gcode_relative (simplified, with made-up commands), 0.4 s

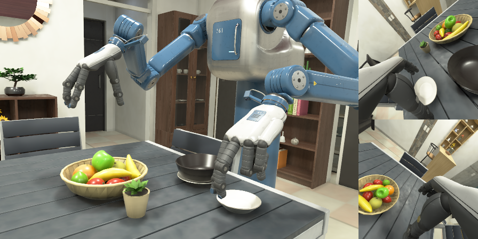R 831 54 968, 0 0 -100, 100 0 0, 136, tips 21 -15 175, 30 148 177, 6 149 178, -18 150 173, -40 147 146. L 650 517 810, 0 0 -100, -100 0 0, 136, tips 22 15 175, 34 -148 177, 9 -150 177, -15 -57 102, -31 -55 93. Camera 1182 919 1061, -62 -77 -16, -78 62 4

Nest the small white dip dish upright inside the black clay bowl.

T2 G91 G1 X0.0 Y0.7 Z-8.7 A0.0 B0.0 C0.0 S128.9
T2 M100 (thumb) -0.1 -10.3 1.1
T2 M100 (index) -0.2 7.3 1.4
T2 M100 (middle) -0.1 6.0 0.5
T2 M100 (ring) -0.2 0.0 -7.0
T2 M100 (little) -0.5 -1.2 -5.4
